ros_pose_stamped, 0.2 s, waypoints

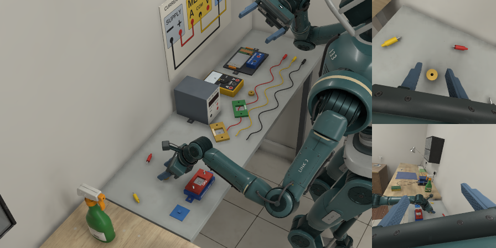R 372 44 457, 35 94 -7, 87 -29 40, 110. L 562 383 38, 68 10 -73, 15 -99 0, 50. Base. Camera -97 1224 1214, 40 -62 -67, -87 -48 -9
right_pose: {position: {x: 0.3720, y: 0.0438, z: 0.4568}, orientation: {x: -0.501, y: -0.533, z: -0.628, w: 0.265}}
right_gripper: {position: 0.1100}
left_pose: {position: {x: 0.5623, y: 0.3834, z: 0.0383}, orientation: {x: -0.928, y: -0.070, z: -0.366, w: 0.025}}
left_gripper: {position: 0.0502}
base: {forward: 0.0000, left: 0.0000, turn_left: 0.000}

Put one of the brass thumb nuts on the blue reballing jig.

right_pose: {position: {x: 0.3721, y: 0.0438, z: 0.4569}, orientation: {x: -0.501, y: -0.533, z: -0.628, w: 0.265}}
left_pose: {position: {x: 0.5614, y: 0.3829, z: 0.0203}, orientation: {x: -0.928, y: -0.070, z: -0.366, w: 0.025}}
left_gripper: {position: 0.0355}
